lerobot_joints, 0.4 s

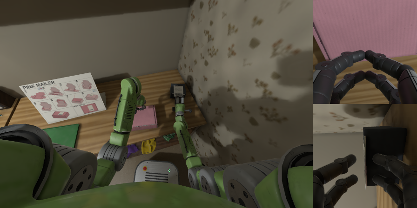R joints -12 2 -11 85 39 19 133, 631 -135 75, 100 1 -3, -3 0 -100, 24, tips 19 -20 146, 18 20 147, -18 20 147, -18 -20 147. L joints -9 -24 66 77 123 141 44, 477 145 148, 17 0 -98, -2 100 0, 0, tips 19 6 146, 18 -7 146, -18 -6 145, -18 7 146. Torso joints 744. Base. Camera 102 5 778, 54 4 -84, 7 -100 0
{"right_j1.pos": -11.6, "right_j2.pos": 2.5, "right_j3.pos": -11.4, "right_j4.pos": 85.3, "right_j5.pos": 39.1, "right_j6.pos": 18.9, "right_j7.pos": 133.0, "right_grip.pos": 19, "right_thumb_x.pos": 18.5, "right_thumb_y.pos": -20.1, "right_thumb_z.pos": 146.4, "right_index_x.pos": 18.4, "right_index_y.pos": 19.9, "right_index_z.pos": 146.7, "right_middle_x.pos": -18.4, "right_middle_y.pos": 20.1, "right_middle_z.pos": 146.7, "right_ring_x.pos": -18.4, "right_ring_y.pos": -19.9, "right_ring_z.pos": 146.8, "left_j1.pos": -8.6, "left_j2.pos": -23.9, "left_j3.pos": 66.3, "left_j4.pos": 77.1, "left_j5.pos": 123.2, "left_j6.pos": 141.5, "left_j7.pos": 43.8, "left_grip.pos": 0, "left_thumb_x.pos": 18.6, "left_thumb_y.pos": 6.1, "left_thumb_z.pos": 145.9, "left_index_x.pos": 18.4, "left_index_y.pos": -6.9, "left_index_z.pos": 145.8, "left_middle_x.pos": -18.4, "left_middle_y.pos": -5.7, "left_middle_z.pos": 145.5, "left_ring_x.pos": -18.4, "left_ring_y.pos": 7.3, "left_ring_z.pos": 145.9, "t1.pos": 744.5, "forward.pos": 0.0, "left.pos": 0.0, "turn_left.pos": 0.0}

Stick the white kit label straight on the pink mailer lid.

{"right_j1.pos": -11.4, "right_j2.pos": 3.2, "right_j3.pos": -11.3, "right_j4.pos": 84.6, "right_j5.pos": 39.6, "right_j6.pos": 18.5, "right_j7.pos": 132.6, "right_grip.pos": 19, "right_thumb_x.pos": 18.5, "right_thumb_y.pos": -20.3, "right_thumb_z.pos": 147.3, "right_index_x.pos": 18.4, "right_index_y.pos": 19.6, "right_index_z.pos": 147.1, "right_middle_x.pos": -18.4, "right_middle_y.pos": 19.3, "right_middle_z.pos": 146.5, "right_ring_x.pos": -18.4, "right_ring_y.pos": -19.8, "right_ring_z.pos": 146.8, "left_j1.pos": -8.6, "left_j2.pos": -23.9, "left_j3.pos": 66.4, "left_j4.pos": 77.1, "left_j5.pos": 123.2, "left_j6.pos": 141.5, "left_j7.pos": 43.8, "left_grip.pos": 0, "left_thumb_x.pos": 18.6, "left_thumb_y.pos": 3.9, "left_thumb_z.pos": 144.9, "left_index_x.pos": 18.4, "left_index_y.pos": -3.7, "left_index_z.pos": 144.3, "left_middle_x.pos": -18.4, "left_middle_y.pos": -2.4, "left_middle_z.pos": 144.0, "left_ring_x.pos": -18.4, "left_ring_y.pos": 4.3, "left_ring_z.pos": 144.0, "t1.pos": 744.4, "forward.pos": 0.1, "left.pos": 0.0, "turn_left.pos": 0.0}
